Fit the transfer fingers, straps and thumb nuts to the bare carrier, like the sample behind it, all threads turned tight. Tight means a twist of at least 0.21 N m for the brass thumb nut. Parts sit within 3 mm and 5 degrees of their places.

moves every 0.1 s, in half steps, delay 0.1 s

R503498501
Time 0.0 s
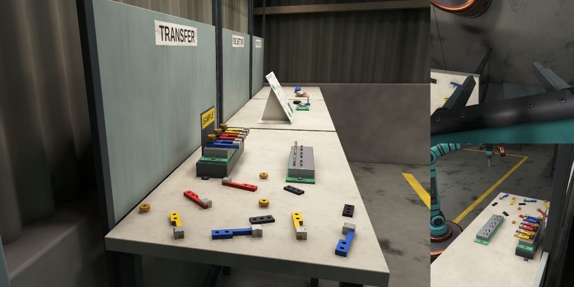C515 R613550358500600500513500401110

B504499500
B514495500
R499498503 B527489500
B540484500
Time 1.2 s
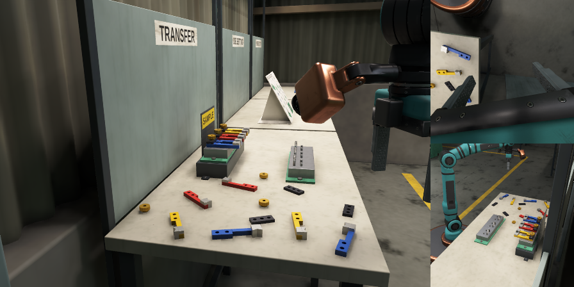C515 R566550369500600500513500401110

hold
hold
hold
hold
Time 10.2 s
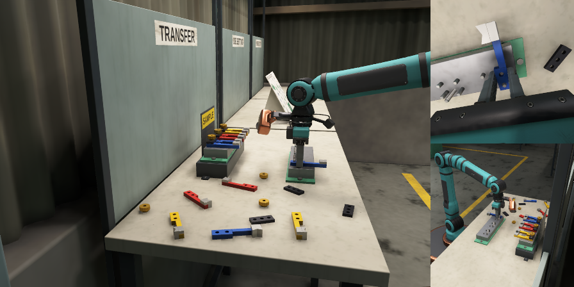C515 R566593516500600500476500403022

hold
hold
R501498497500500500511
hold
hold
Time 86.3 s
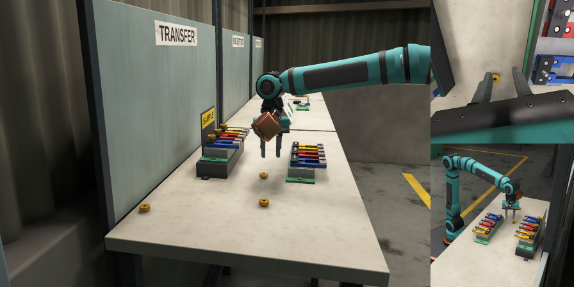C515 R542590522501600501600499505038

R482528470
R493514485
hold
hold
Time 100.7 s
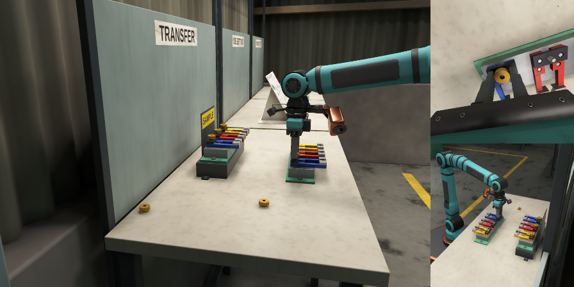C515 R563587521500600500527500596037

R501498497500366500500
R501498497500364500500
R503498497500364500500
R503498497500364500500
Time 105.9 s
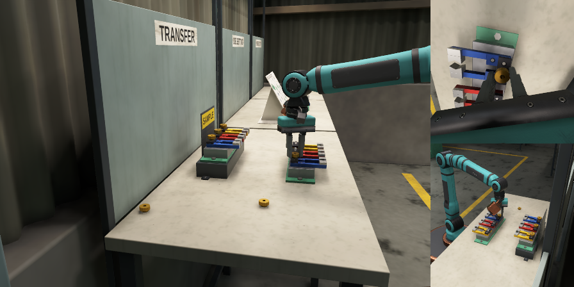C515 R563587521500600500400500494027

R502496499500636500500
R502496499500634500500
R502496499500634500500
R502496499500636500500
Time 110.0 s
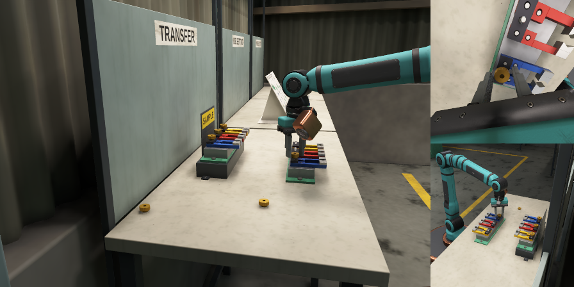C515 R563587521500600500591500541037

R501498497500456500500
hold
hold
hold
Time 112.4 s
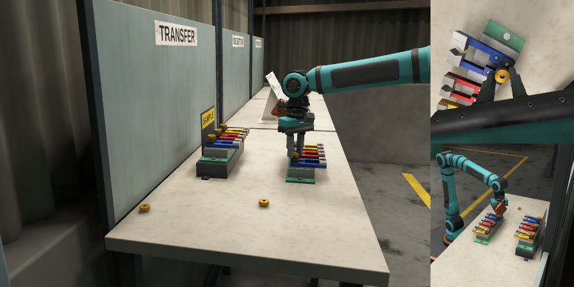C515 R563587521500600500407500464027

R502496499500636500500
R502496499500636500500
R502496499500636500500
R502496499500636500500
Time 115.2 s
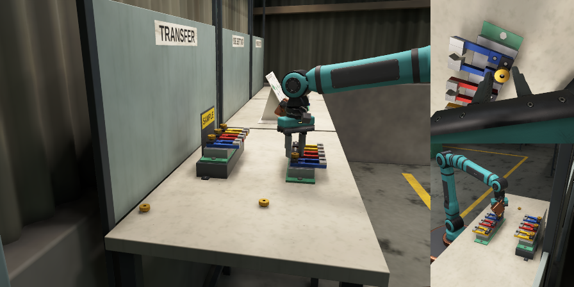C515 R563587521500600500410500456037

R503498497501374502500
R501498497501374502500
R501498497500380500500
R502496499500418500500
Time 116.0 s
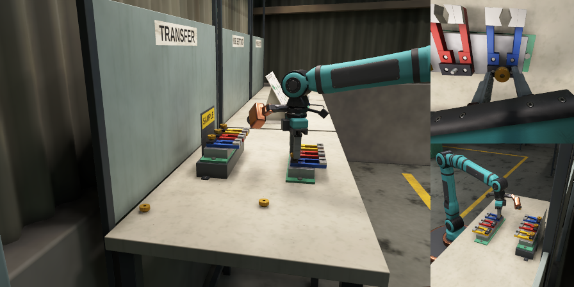C515 R563587521500600500504500400037

R503496497500544500463
R504496499500586500500
R502496499500618500500
R502496499502624499500
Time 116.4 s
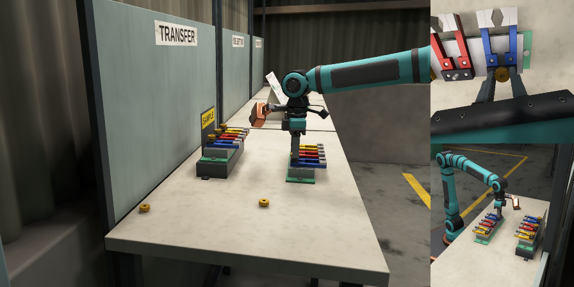C515 R563587521500600500482500402027

R502496499502624499500
R502496499502624499500
R502496499500624500500
R502496499500624500500
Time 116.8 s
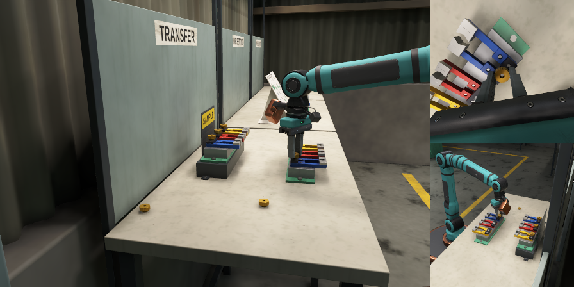C515 R563587521500600500419500441027

R502496499500624500500
R502496499502624499500
R501496497502624499500
R501496497500618500500
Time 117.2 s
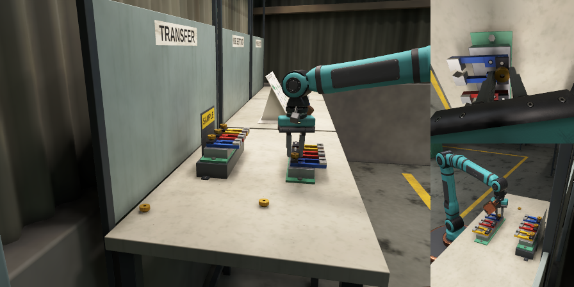C515 R563587521500600500401500514027

R501496497500582500500
R502496499500542500500
hold
hold
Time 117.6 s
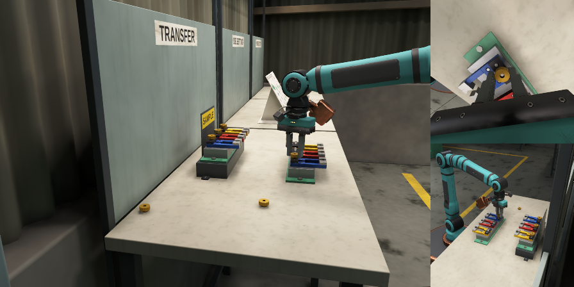C515 R563587521500600500422500563027

hold
R501498497500524500500
R501498497500544500500
R501498497500542500500
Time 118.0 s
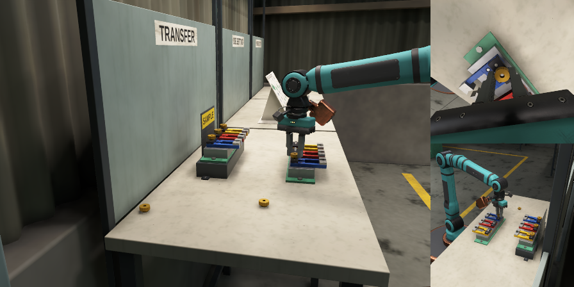C515 R563587521500600500425500566027

hold
hold
hold
hold
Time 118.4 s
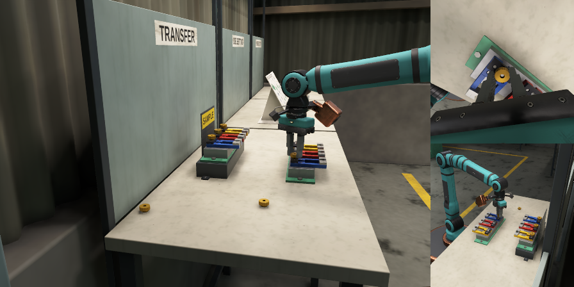C515 R563587521500600500438500578026

R502498499500544500500
R502498499501586502500
R502496499501618502500
R502496499500618500500
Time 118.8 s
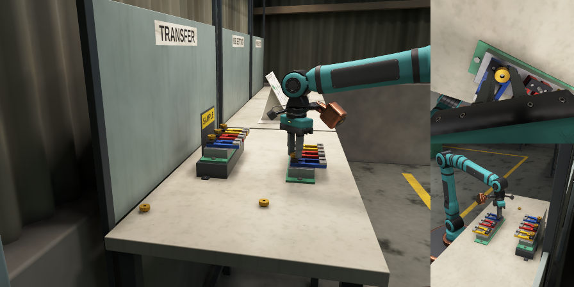C515 R563587521500600501464500593028

R502496499500584500500
hold
hold
hold
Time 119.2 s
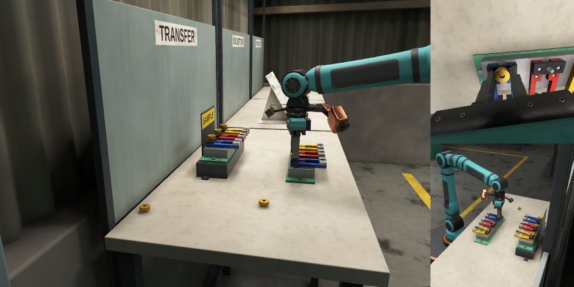C515 R563587521500600500509500600027

hold
R504498499500502500515
hold
hold
hold
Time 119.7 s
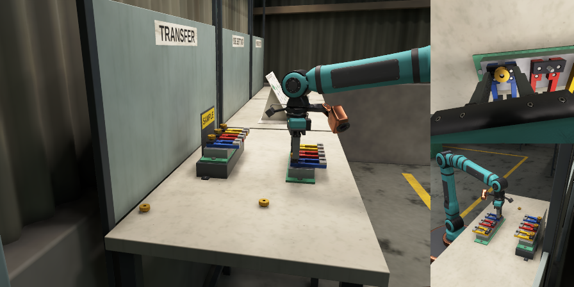C515 R563587521500600500510500599042

R501490497
R501476497
R501452496500498500500
R500424494500494500500
R487426475500470500500
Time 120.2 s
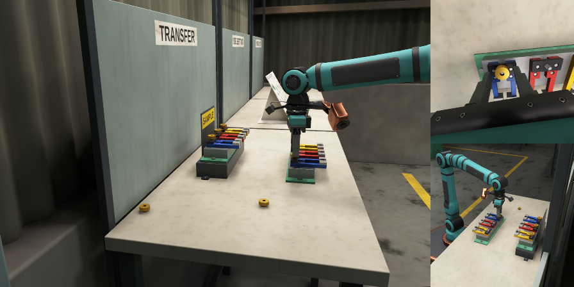C515 R563583521501600500510500599042

R468458441500430500500
R451500409500396500500
R442522395500378500500
R441532391498374501500
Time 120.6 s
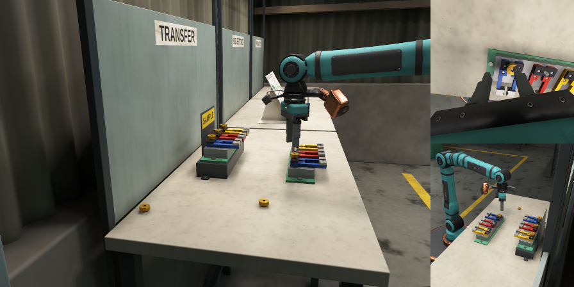C515 R558575513501600500476500597042

R441534391498372501500
R441538391498372501500
R442540393499374503500
R444542392499374503500
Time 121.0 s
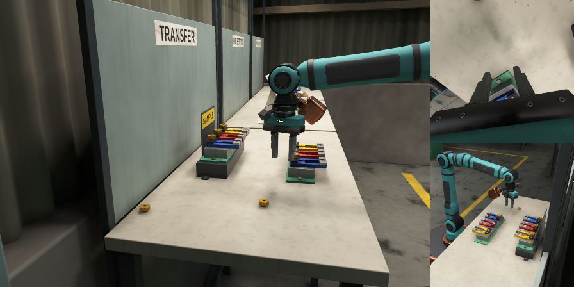C515 R547582494501600500414501551042

R442542393499374503500
R445542396500380500500
R448542406500390500500
R460536425498412501500
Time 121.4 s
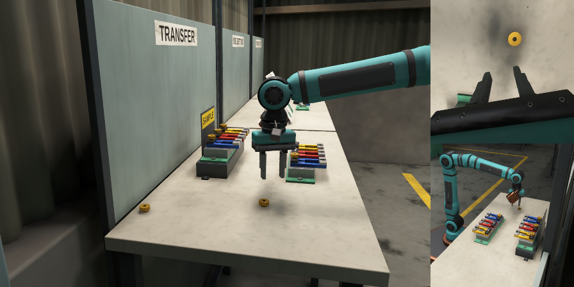C515 R537589475501600500403501477042

R473530450499438503500
R486520471499466503500
hold
hold
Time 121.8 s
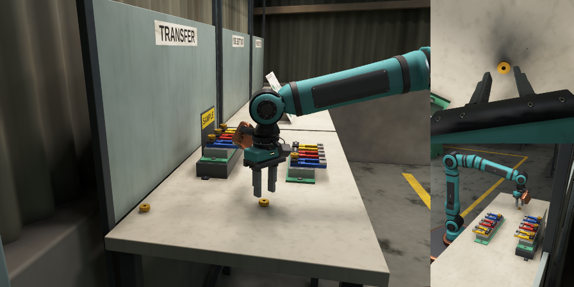C515 R531595464500600501422501437042

hold
hold
R500498500500500500500
R500500500
R500516500
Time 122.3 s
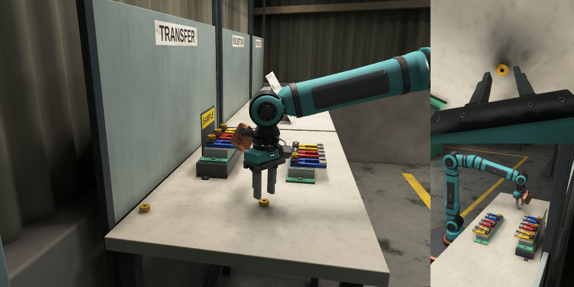C515 R531596464500600500423500436042

R503532501
R503536501
R503526501
R502514499
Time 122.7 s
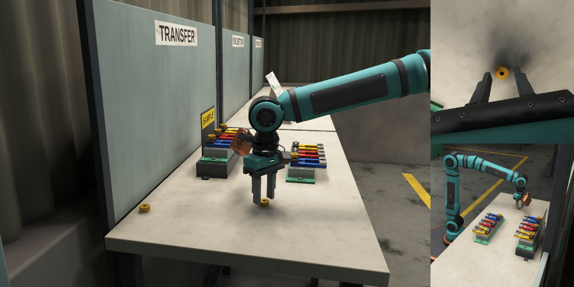C515 R531600464500600500423500436042

hold
hold
hold
R502496499500500500460
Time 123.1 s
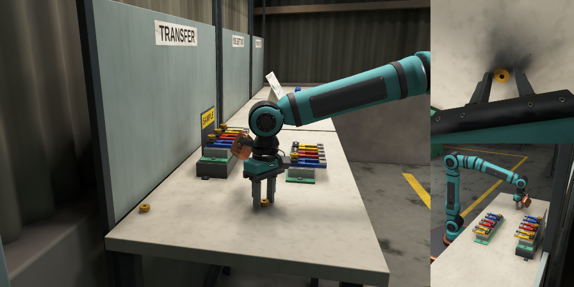C515 R531602464500600500423500436042

R502496499500500500460
R502498499500500500470
hold
R502496499
R503482501500498500500
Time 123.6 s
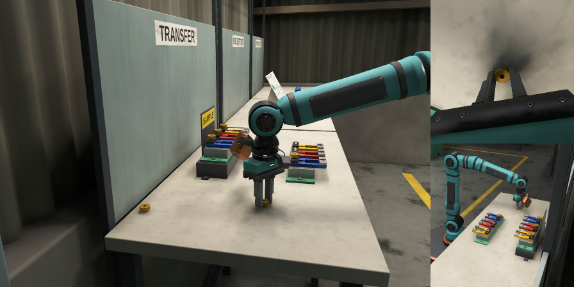C515 R531602464500600500423500436027

R506466506500490500500
R520454536500460500500
R534450565500426500500
R546452588500400500500
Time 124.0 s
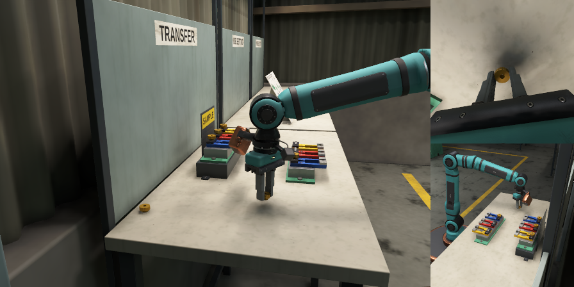C515 R532597467501600500433501426027

R549454598501392502500
R550458600500390500500
R550460600500390500500
R549462598500388500500
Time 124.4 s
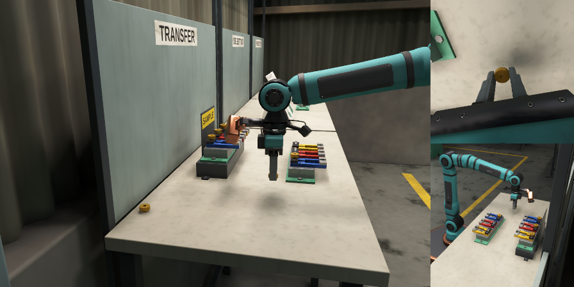C515 R540590485500600500492500400027

R551464597500388500500
R551466597500388500500
R549468598502388499500
R551470597502386499500
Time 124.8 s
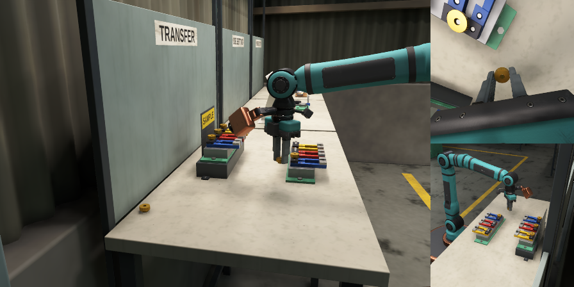C515 R549584502500600500557500418027

R551472597502386499500
R551474597500386500500
R549476598499388498500
R548482596501390497500
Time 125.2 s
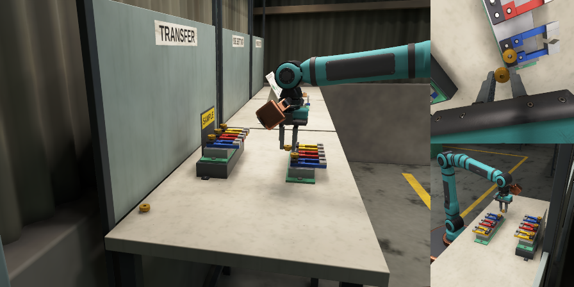C515 R557579520499600500597501475027

R548488596502392499500
R548500596502392499500
R546514588502398499500
R533528561501428497500
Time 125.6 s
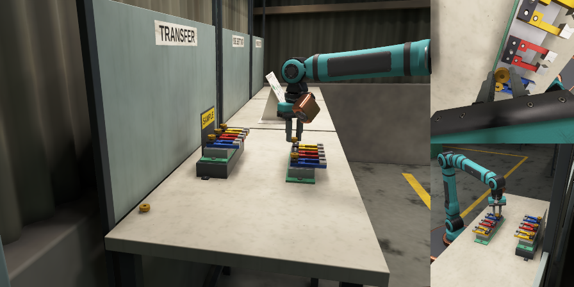C515 R566578537499600499591501540027

R516534530501462497500
R507526508
R502512499502496499500
hold
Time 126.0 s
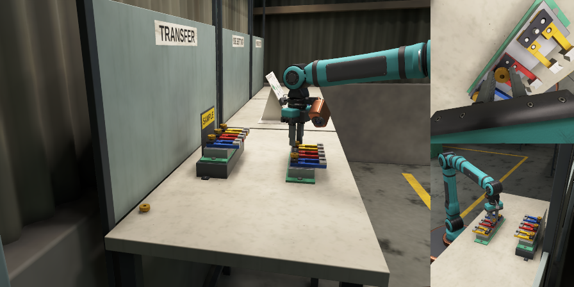C515 R568583543501600500579500561027

hold
hold
R501500497
R501504497
R501506497
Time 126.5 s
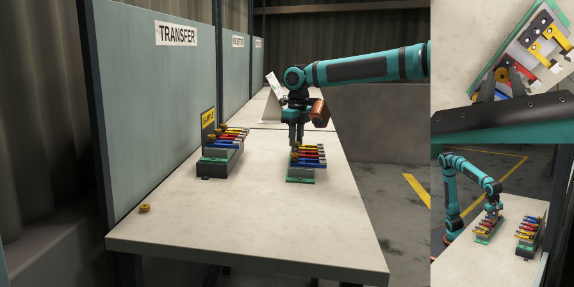C515 R568584543500600500579500562026

R502508499
R502510499
R502510499
R501506497
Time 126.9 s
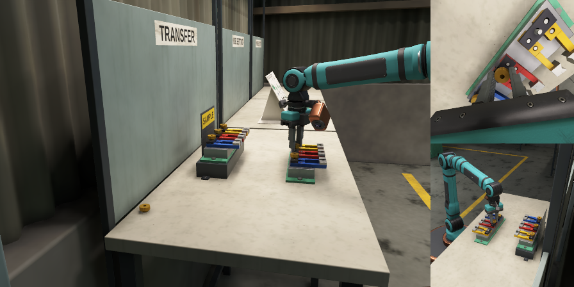C515 R568586543500600500579500562027

hold
hold
R501500497500546500500
R501500497500592500500
R502500499501628502500
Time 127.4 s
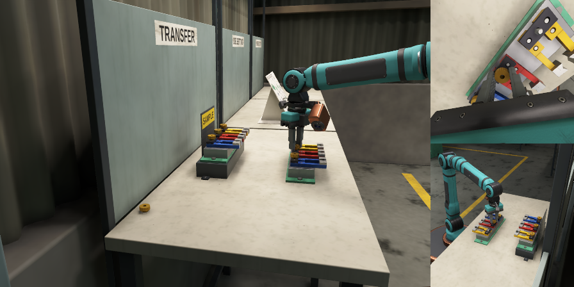C515 R568586543500600500582499557026

R502500499501636502500
R502500499501636502500
R501500497501636502500
R501500497501636502500
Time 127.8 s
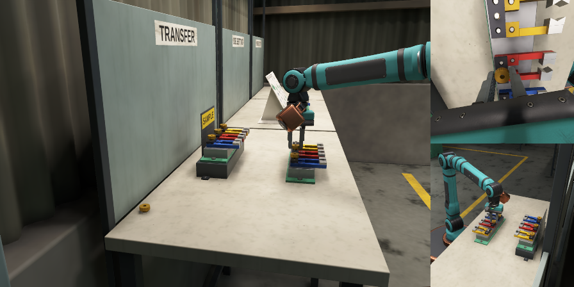C515 R568586543501600500598499481026

R501500497501638502500
R501500497501638502500
R502500499502638499500
R502500499502636499500
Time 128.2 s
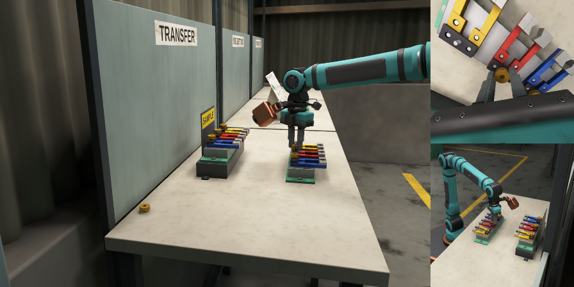C515 R568586543500600500552500414026

R502500499502636499500
R501500497503636501500
R501500497502636499500
R501500497502638499500
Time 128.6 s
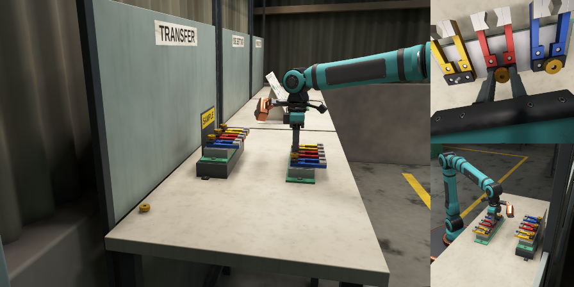C515 R568586543500600499471500404026

R502500499502638499500
R502500499502638499500
R502500499502636499500
R502500499502636499500
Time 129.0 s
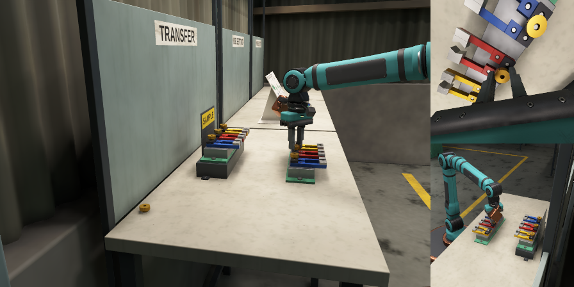C515 R568586543500600500409500458026

R502500499500636500500
R501498497500636500500
R501498497500638500500
R501498497500638500500
